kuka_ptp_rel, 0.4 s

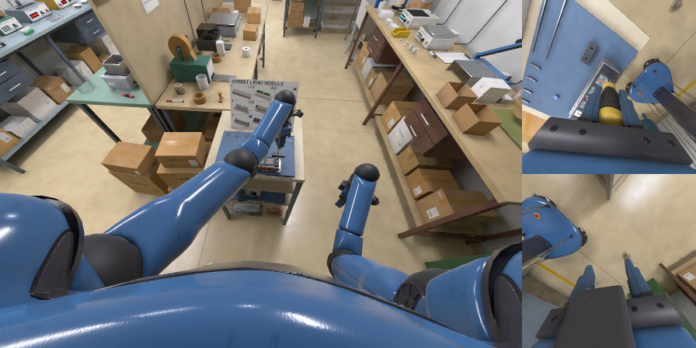R joints 17 9 101 0 -111 -73, 466 -337 98, 0 0 -100, 83 -56 0, 56. L joints -22 58 41 0 -99 135, 678 -28 224, 0 0 -100, -92 -39 0, 30. Torso joints 833. Base. Camera 100 7 845, 53 5 -84, 9 -100 0

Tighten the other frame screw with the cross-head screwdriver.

R: PTP_REL {A1 -0.06, A2 0.07, A3 -0.12, A4 -0.02, A5 0.03, A6 0.05}
L: PTP_REL {A1 0.10, A2 0.11, A3 -1.54, A4 0.20, A5 1.18, A6 23.88}
L: GRIP(0.8)
